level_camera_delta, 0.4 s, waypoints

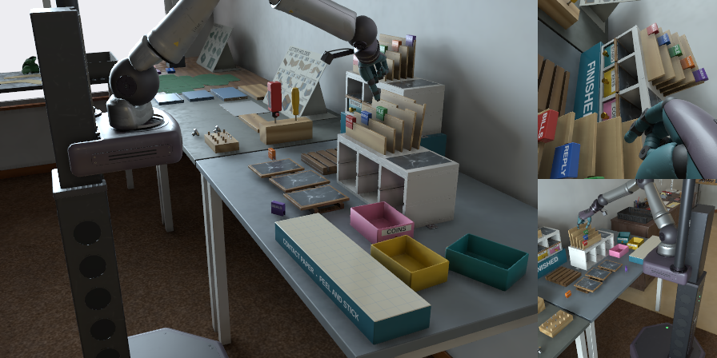R 287 339 1516, 36 93 12, 6 -15 99, 30, tips 15 16 124, 15 78 125, 6 44 74, -10 41 65, -22 39 58. Base. Camera 630, -1 36 93, 100 3 0

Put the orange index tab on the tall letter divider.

R468507557517553510501t500500500i499500500m500500501r500500501l500500501
